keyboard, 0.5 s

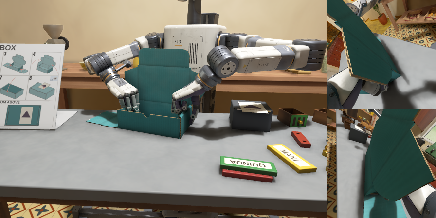R -100 258 754, 26 97 -1, 67 -19 -72, 0, tips 10 41 122, 17 50 125, 6 45 63, -10 43 56, -22 42 50. L 71 253 682, -2 100 0, 93 2 -36, 13, tips 14 -23 124, 17 -52 124, 6 -51 68, -9 -43 55, -21 -41 52. Base. Camera 287, 0 31 95, 100 -1 0

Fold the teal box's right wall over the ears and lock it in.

L> d1 f2 s1 x2 thumb 1 -1 -1 ring 1 0 1
